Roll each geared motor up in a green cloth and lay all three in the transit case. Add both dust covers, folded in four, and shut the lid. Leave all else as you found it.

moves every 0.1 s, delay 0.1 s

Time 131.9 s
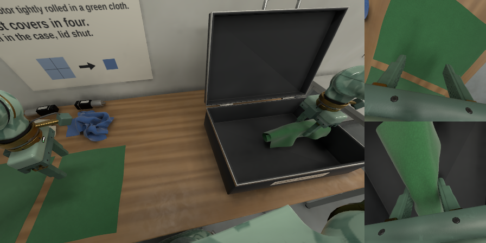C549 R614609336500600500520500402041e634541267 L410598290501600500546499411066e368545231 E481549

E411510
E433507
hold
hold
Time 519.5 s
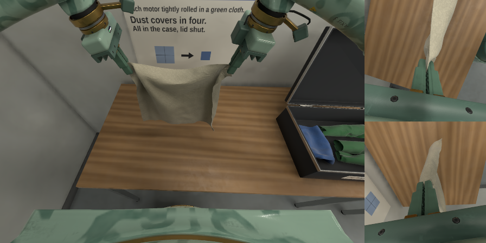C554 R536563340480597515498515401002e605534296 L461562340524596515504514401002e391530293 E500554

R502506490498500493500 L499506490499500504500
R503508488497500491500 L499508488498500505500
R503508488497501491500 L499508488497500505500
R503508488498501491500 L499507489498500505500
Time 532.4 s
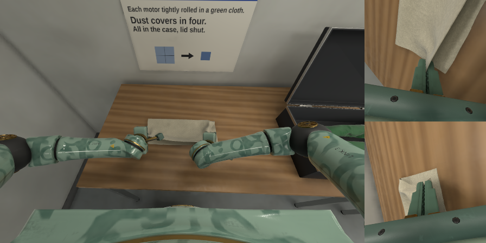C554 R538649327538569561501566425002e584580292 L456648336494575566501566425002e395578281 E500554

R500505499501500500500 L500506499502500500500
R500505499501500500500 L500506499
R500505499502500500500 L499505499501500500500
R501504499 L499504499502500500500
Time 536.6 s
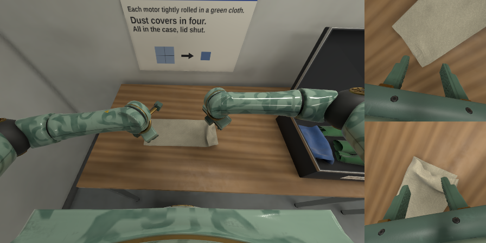C554 R536628340516593532562516423059e594558299 L466626328498593536563529428059e397571288 E500554

R479498512492484500504 L520498501496485495504
R476499511493485500500 L520500501496485496500
R475499511494484500504 L520500501495485497504
R476499511494484501500 L520499501495485497500
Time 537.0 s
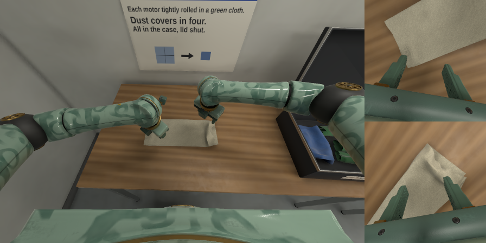C554 R527627345510597524578507438067e587558302 L475626328498596529579519442067e405572293 E500554

R476499510494484501505 L520499501496485496504
R476499510494484500500 L520499501496485496500
R476499510494485500504 L520500500496485497505
R476499511494485501500 L521500501496485497500
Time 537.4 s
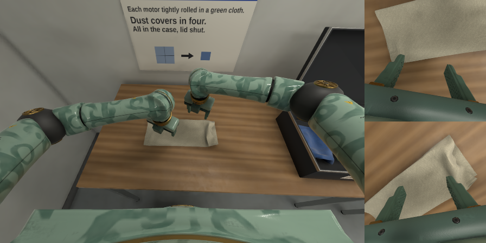C554 R517627350505599516591502458076e577558305 L483626329497598522591512461076e414572297 E500554

R477500511494484501504 L521499501496486496504
R477500511494484500500 L521499501496486496500
R476499510494484500504 L521499501496485496504
R476499511494484500500 L521499501496485496500
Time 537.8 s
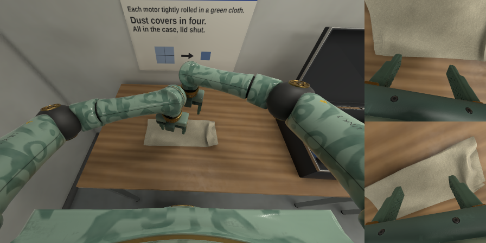C554 R507627355502600506598499480084e563559306 L492626330498599515598505481084e423572300 E500554

R479499510495486500500 L519499500496486496500
R486499505497491501500 L512499500497491498500
hold
hold
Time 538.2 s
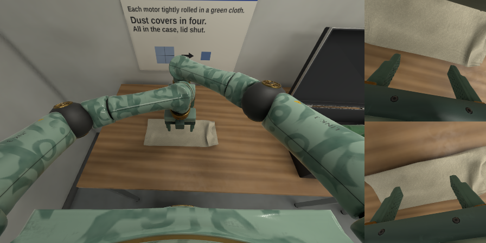C554 R500627358500600499600500497084e547559305 L499626330500600509600500497084e430571301 E500554

hold
R500501500 L500501500
R500505500e500509500 L500505500e498499503
R500513500e501523499 L500513500e497502507
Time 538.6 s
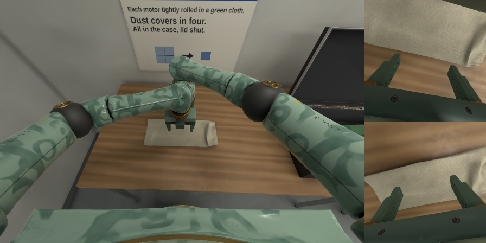C554 R500627358500600500600500497084e547559305 L499626330500600510600500497084e430571302 E500554

R501521499e502534499 L499521500e497508509
R501527500e500537499 L500526500e498513508
R500523500e500532501 L500522500e498513508
R500521499500500499500e502529502 L500519499e498513508
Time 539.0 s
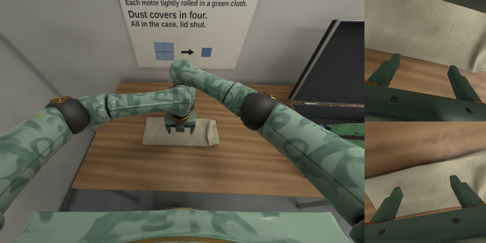C554 R500629356500600500600500497084e548564302 L499628328500600510600500497084e429567302 E500554

R500519499e503529503 L500519500e498513508
R500520500e503531502 L500520500e498513509
R500517500e504530503 L500517500e498511510
R500510499e505526503 L500510499e498505510
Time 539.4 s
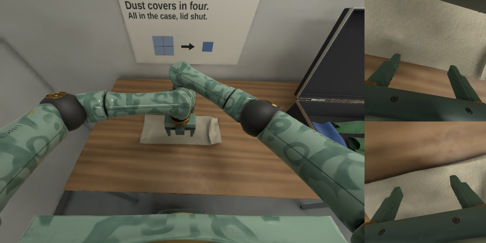C554 R500629353501600500600499497084e549568300 L499628325500600510600500497084e429564303 E500554

R500502499e503514501 L500502499e499498507
Le499496502
hold
L500501499
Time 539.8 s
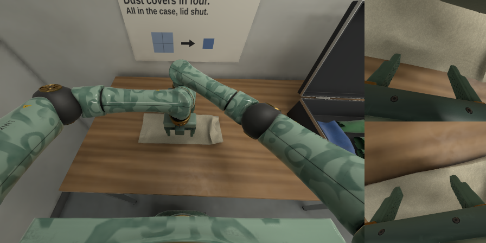C554 R500626352501600500600499497084e550570300 L499625323500600510600500497084e428560304 E500554

hold
R500502500 L500502500
R500507498 L500507499
R499512497501500501500 L500512498501500500500
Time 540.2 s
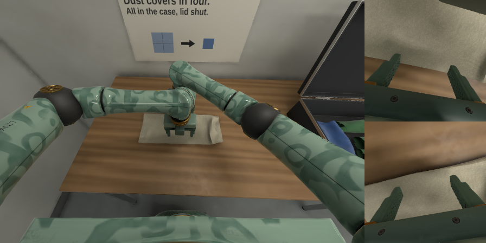C554 R500627351501600500600499497084e549570300 L499626323500600510600500497084e428561304 E500554

R499513497 L500513499
R500513497 L500513500501500499500
R500513498 L500513499
R499511498 L500511499
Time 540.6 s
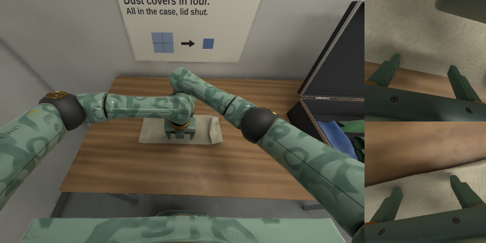C554 R500633350500600500600500497084e550573298 L499632323501599511600500497084e429564303 E500554

hold
R500501499 L500501499
hold
hold
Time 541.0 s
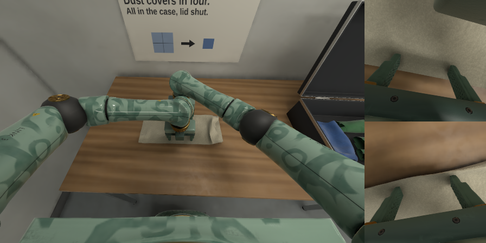C554 R499635350500600500600500497084e549574298 L499634323501599511600500497084e429566302 E500554

R500500500 L500500500
R501502500 L500502500
R500503499 L500503500
R500503499 L500503500
R500504500 L500504500
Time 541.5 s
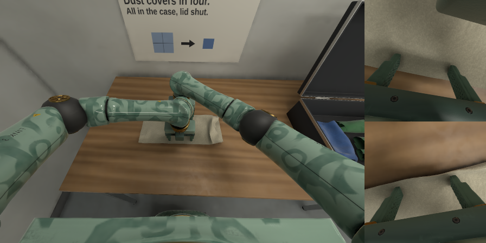C554 R499636350500600501600500497084e549574298 L499635323501599511600500497084e429566302 E500554

R500504500
R500504500 L500503500
hold
hold
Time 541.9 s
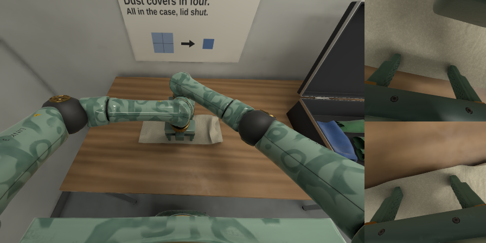C554 R499637350500600501600500497084e549574298 L499635324501599511600500497084e429567302 E500554

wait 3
R500503500500500500494 L500503500500500500494
hold
L500504500
hold
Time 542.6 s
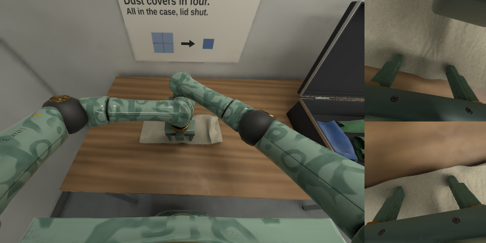C554 R499637350500600501600500497078e549575298 L499635324501599511600500497078e429567302 E500554

R501504500499500500495 L500503500500500500495
hold
hold
R501503500
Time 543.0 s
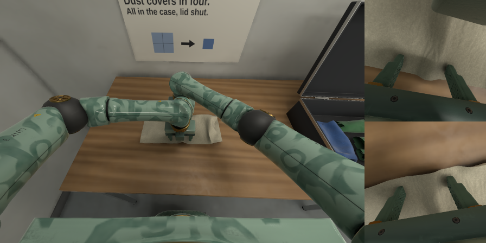C554 R499637350500600500600500497073e548574298 L499635324501599511600500497074e429567302 E500554

R501503500500500500494 L500503500500500500494
hold
R501504499
hold
R501504500500500500495 L500504500500500500495
